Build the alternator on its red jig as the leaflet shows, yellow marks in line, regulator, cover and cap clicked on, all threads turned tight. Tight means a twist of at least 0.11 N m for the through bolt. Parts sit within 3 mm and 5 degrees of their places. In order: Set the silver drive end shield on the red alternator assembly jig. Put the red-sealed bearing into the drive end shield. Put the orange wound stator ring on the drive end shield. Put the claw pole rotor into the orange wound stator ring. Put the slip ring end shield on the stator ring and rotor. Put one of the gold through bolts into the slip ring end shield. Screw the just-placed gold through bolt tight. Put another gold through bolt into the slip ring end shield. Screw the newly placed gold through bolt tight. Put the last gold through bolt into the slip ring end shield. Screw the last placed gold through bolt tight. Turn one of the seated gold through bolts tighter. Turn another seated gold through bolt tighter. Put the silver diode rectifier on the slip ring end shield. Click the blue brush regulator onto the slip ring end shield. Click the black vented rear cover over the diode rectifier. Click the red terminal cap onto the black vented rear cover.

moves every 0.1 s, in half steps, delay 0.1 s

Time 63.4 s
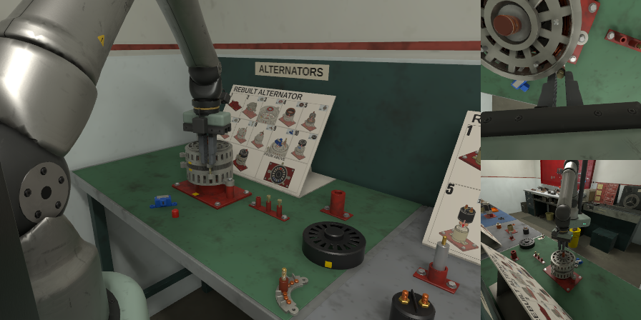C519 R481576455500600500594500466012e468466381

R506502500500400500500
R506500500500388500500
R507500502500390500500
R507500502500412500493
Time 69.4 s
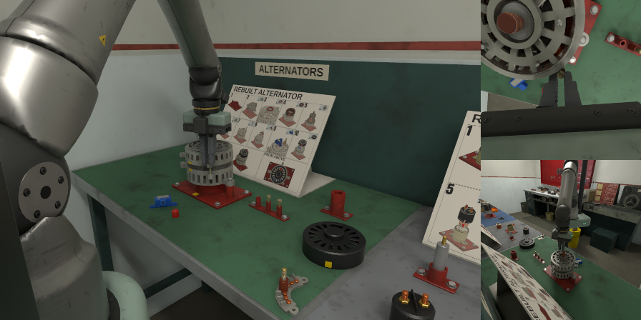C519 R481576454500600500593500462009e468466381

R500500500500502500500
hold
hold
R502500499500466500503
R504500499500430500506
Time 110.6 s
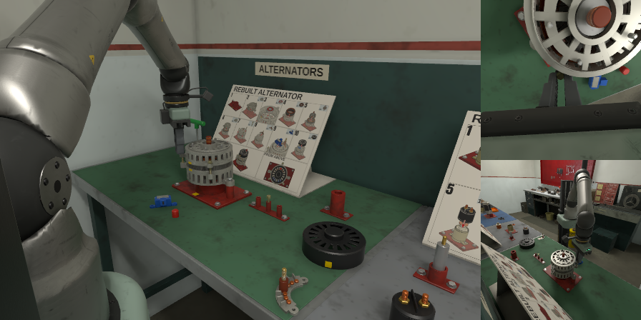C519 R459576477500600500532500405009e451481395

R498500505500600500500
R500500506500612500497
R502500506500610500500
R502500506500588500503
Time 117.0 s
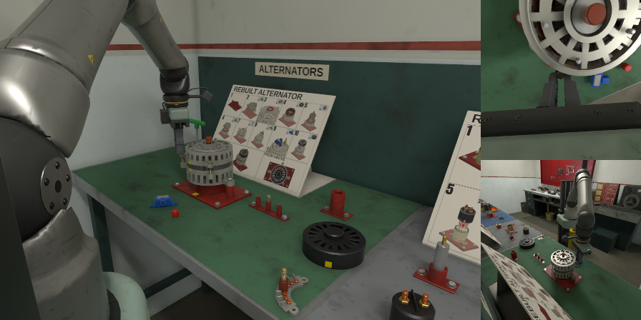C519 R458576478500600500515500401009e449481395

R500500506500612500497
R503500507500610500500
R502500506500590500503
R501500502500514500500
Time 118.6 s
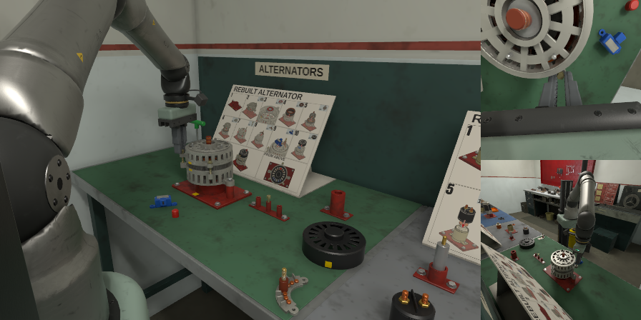C519 R459576479500600500446500416010e445483396

R497500499500438500505
R498500494501398502500
R500500494501386502500
R502498493500390500500
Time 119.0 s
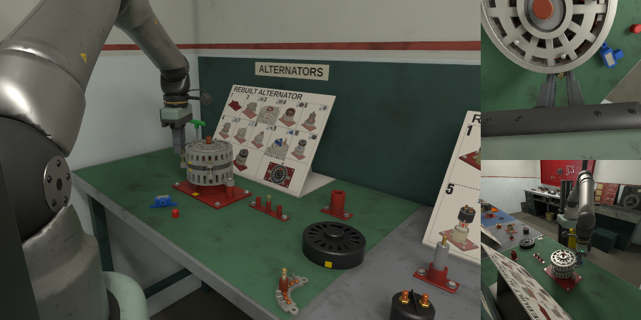C519 R458576478500600500491500400015e447483396

R500500494500412500493
R500500500500486500500
R500500504500562500500
R500500506500600500500
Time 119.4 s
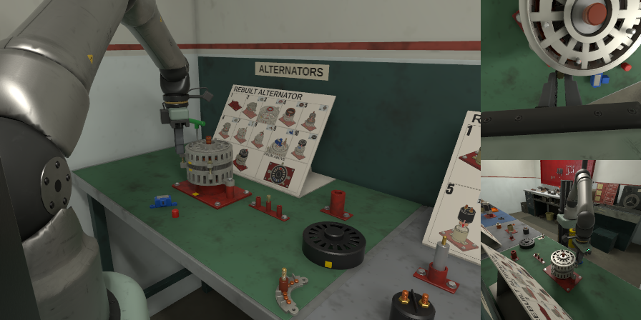C519 R458576478500600500515500401010e449482395

R501500508500612500497
R503500507500610500497
R502500506499590498500
R501500502501514497500
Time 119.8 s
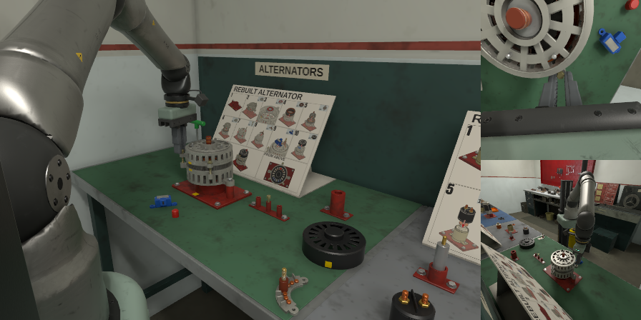C519 R459576479499600500446499416010e445484396

R499500496502436499505
R498500494500398500500
R500500494500388500500e534486494
R500500494500390500500
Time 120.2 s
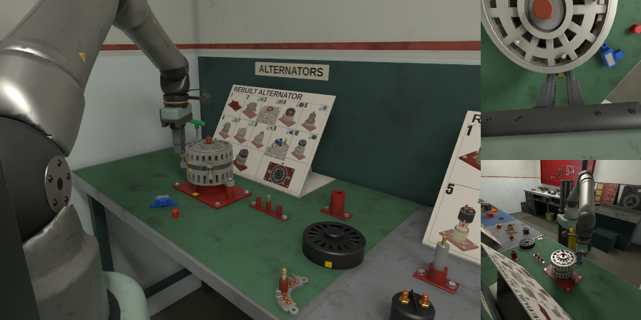C519 R458577478500600500502500400015e448482395

R502500493500412500493
R499500498500486500500
R499498503498562501500
R500500506498602501497
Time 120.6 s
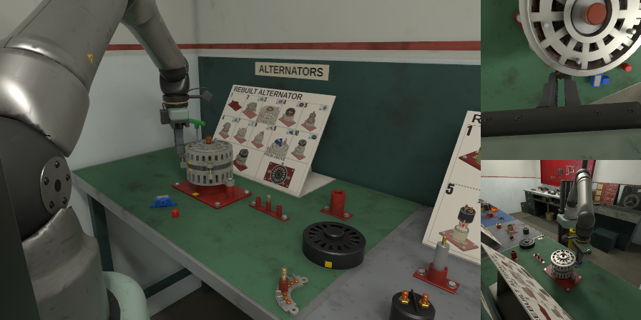C519 R458577477500600500524500403009e451481395

R501500508500612500500
R503500507502608499500
R502498506502588499503
R501498502500514500500
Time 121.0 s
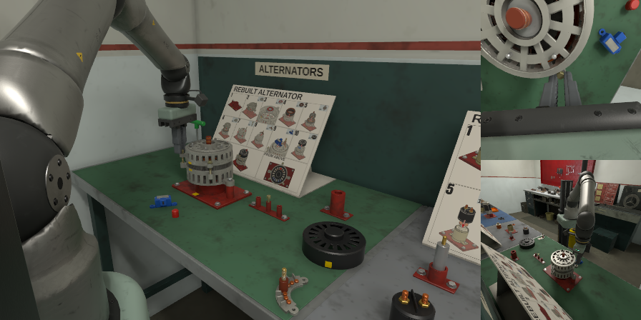C519 R459577479500600500446500416009e445483396

R499500496500438500503
R500500494500400500500
R499500492500388500500
R500500494500390500500
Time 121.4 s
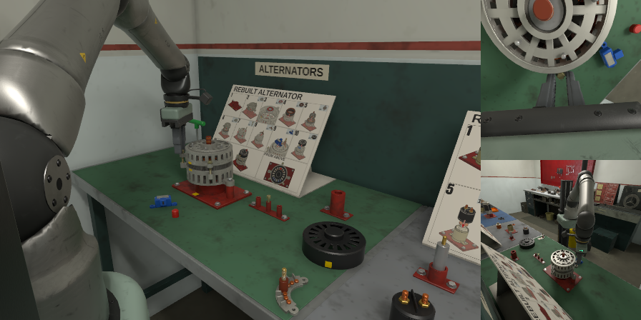C519 R459576478500600500501500400015e448482395

R500500496500410500493
R500500500500486500500
R499500503500564500500
R500500506500602500500
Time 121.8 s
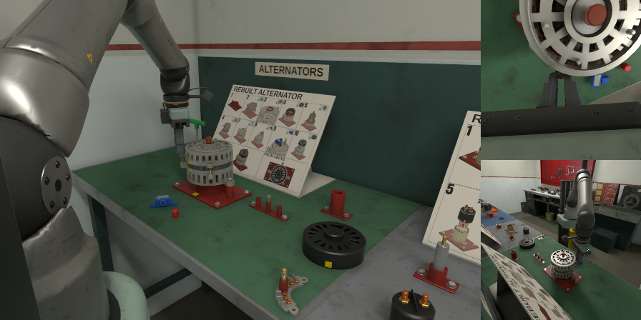C519 R459576477500600500524500403009e450481395

R500500506500612500500e479510506
R500500506500608500497
R502500506500588500500
R501500502502514499503
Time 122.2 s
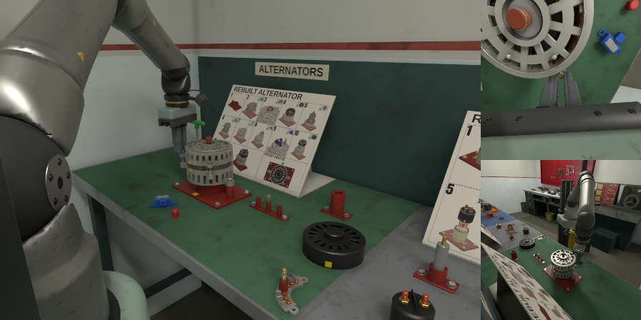C519 R459576479500600500446499416009e445483396

R499500498502438499506
R498500494500400500500
R499500492500390500500
R500500494500400500500
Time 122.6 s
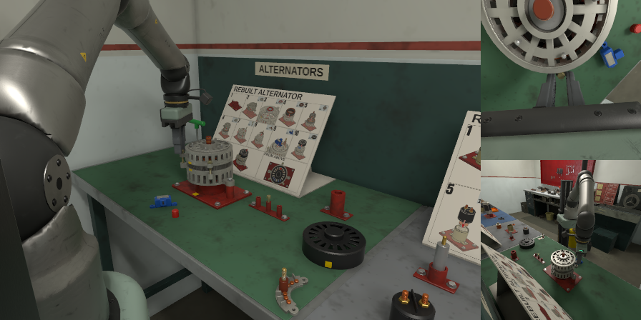C519 R458576478500600500490500400015e447482396

R500500496500420500500
R501500497500454500500
hold
hold
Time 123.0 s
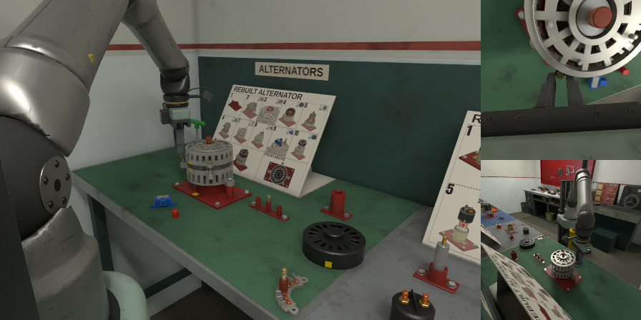C519 R459576477500600500539500408015e451481395

R499500503500534500493
R500500504500570500500
R500500504500594500500
R500500506500608500500
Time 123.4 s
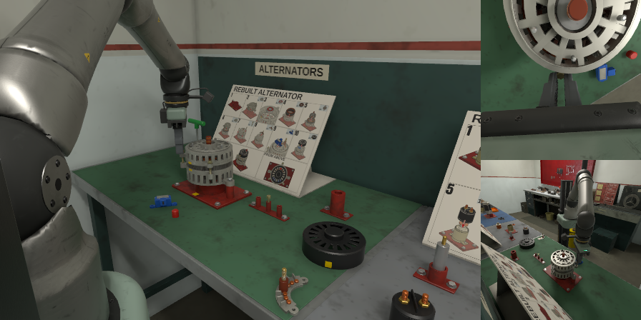C519 R458576478500600500493500400009e447482395

R502500506500608500497
R502500506500588500500
R501500502500514500503
R499500498500436500506
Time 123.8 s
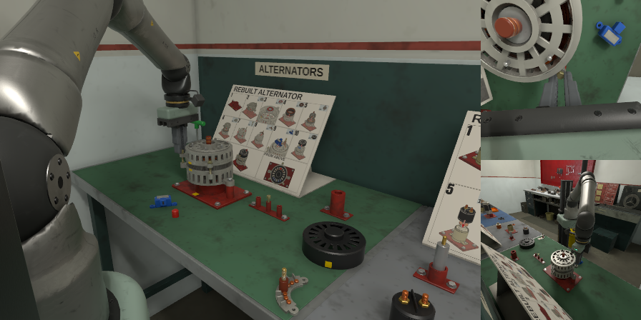C519 R459576479500600500440500420009e444484396

R498500494500398500500
R497500493500388500500e531486492
R499500492500392500500e534488494
R502500495500412500493
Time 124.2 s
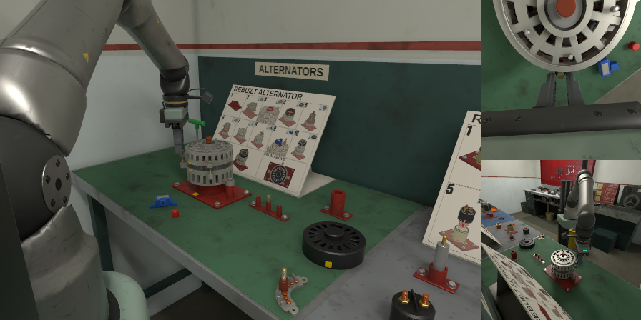C519 R458577477500600500522500402015e450481395

R500498500500486500500
R499498503500564500500
R500500506500600500500
R500498506500612500497
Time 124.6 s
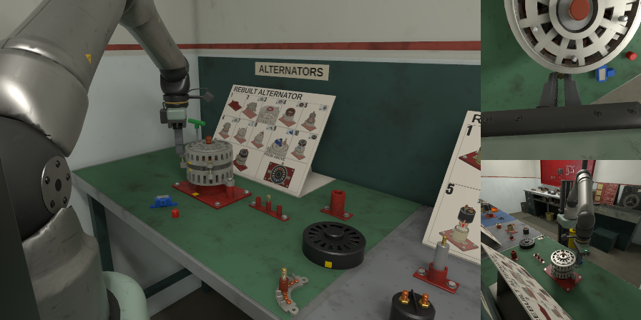C519 R458577478500600500505500400009e450481395

R503498507500610500500
R502498506502588499503
R501498502502514499500
R499500496499438498503
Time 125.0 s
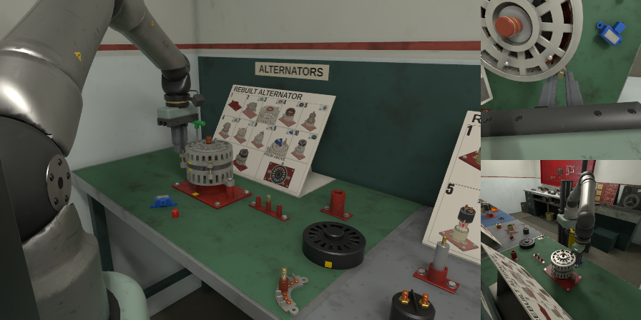C519 R459576479500600500444500417012e444483396

R500502494499398498500
R499500492500388500500
R499500492500392500500
R500500496500410500493
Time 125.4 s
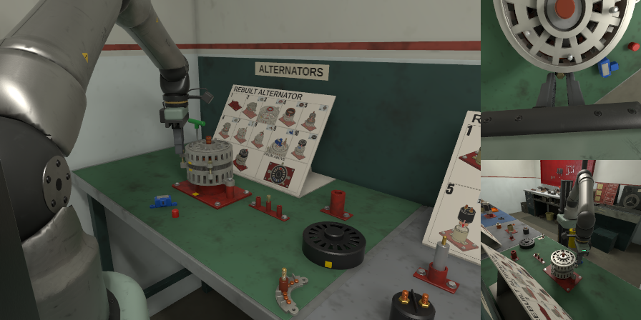C519 R459576477500600500512500401015e448482395

R500500500498484501500
R500500504498564501500
R500500506500602500500
R501500508502612499497
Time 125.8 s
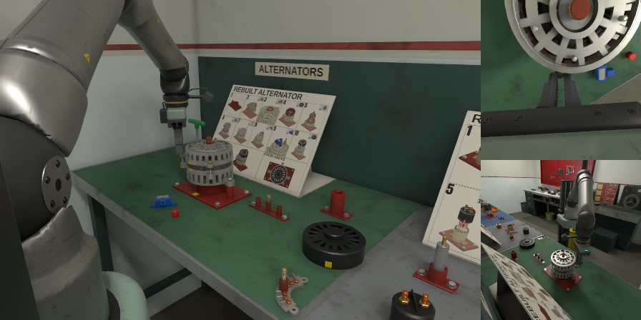C519 R458576478500600499505499400009e449482395

R503500507502610499500
R502500506500588500503
R501500502500514500500
R499500496500436500503
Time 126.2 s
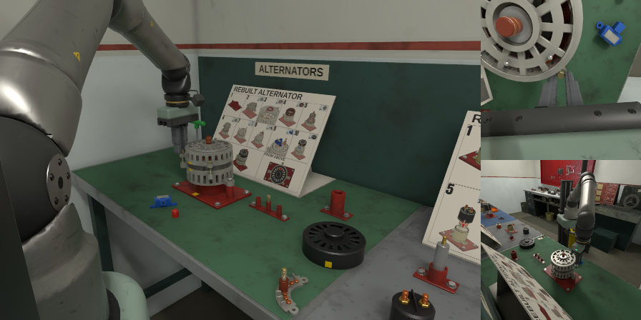C519 R459576479500600500440500420012e443484397

R499500492500398500500e529486493
R499500492500388500500e533486492
R500500494500392500500
R500500496500412500493
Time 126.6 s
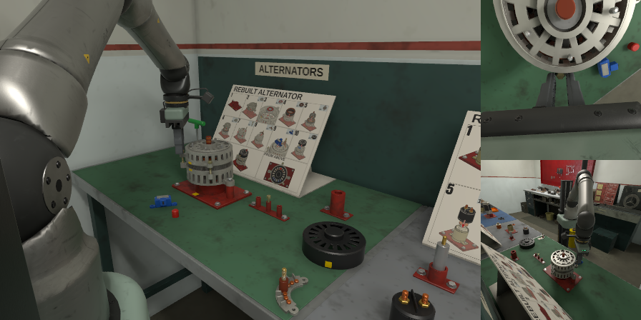C519 R459576477500600500512500401015e449482395

R500500500500486500500
R500500504500562500500
R500500506500602500500
R500500506500612500497
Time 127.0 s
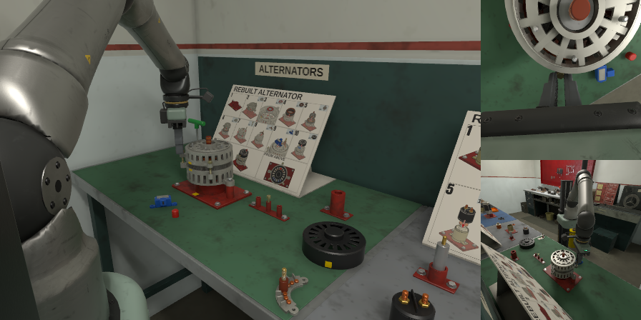C519 R458577478500600500505500400009e449482395

R503500507500608500500
R502498506502590499503
R501498502502514499500
R499500496500436500503
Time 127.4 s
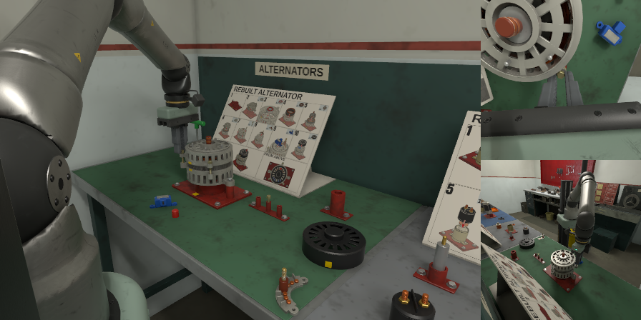C519 R459576479500600500445500417012e444484396

R500500494500400500500
R497500493500388500500
R499500492500390500500
R502500495500410500493
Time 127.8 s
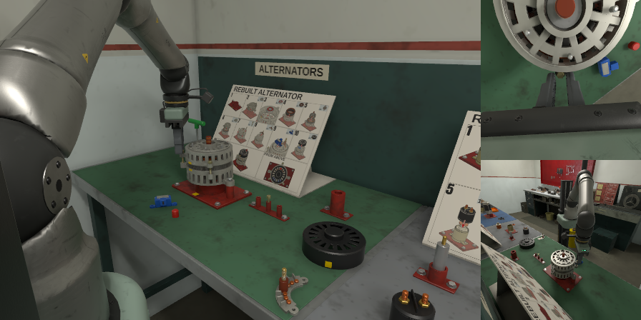C519 R458576477500600500522500402015e449481395

R500500500500486500500
R499500503500564500500
R498500507500602500500
R500500506500612500497e479510506
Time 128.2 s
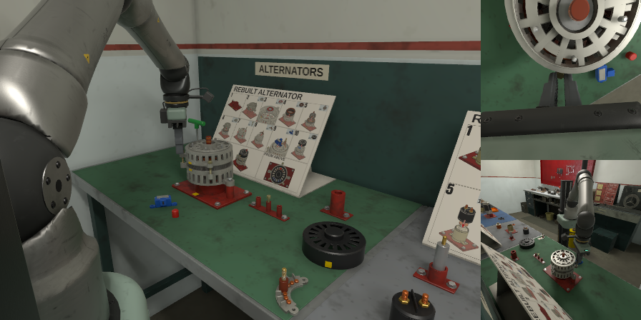C519 R459576478500600500505500400009e449481395

R502500506500608500500
R502500506500588500503
R501500502500514500500
R499500496500436500503
